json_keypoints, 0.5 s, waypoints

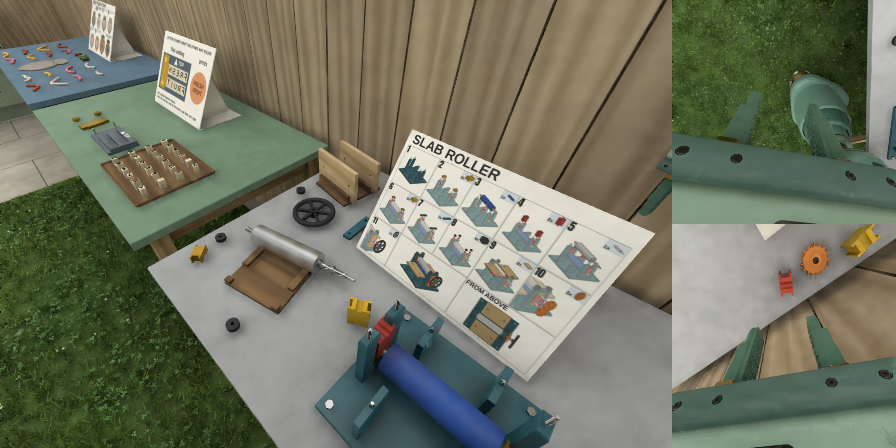R 480 -597 220, 1 0 -100, 95 30 1, 49. L 320 419 303, 0 0 -100, 19 -98 0, 50. Base. Head -6 43. Camera 153 -8 567, 73 -7 -68, -10 -100 0
{"right": {"points": [479.3, -597.4, 339.8, 447.1, -607.3, 219.6, 512.9, -586.6, 220.0]}, "left": {"points": [319.4, 419.1, 423.3, 326.1, 385.3, 303.3, 313.2, 453.7, 303.4]}, "base": [0.0, 0.0, 0.000], "head": [-0.097, 0.752]}

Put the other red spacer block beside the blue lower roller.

{"right": {"points": [479.4, -597.6, 243.1, 447.7, -607.4, 122.7, 513.4, -586.8, 123.5]}, "left": {"points": [319.2, 418.9, 423.5, 326.0, 385.1, 303.4, 313.0, 453.5, 303.6]}, "base": [-0.1, -0.2, 0.000]}
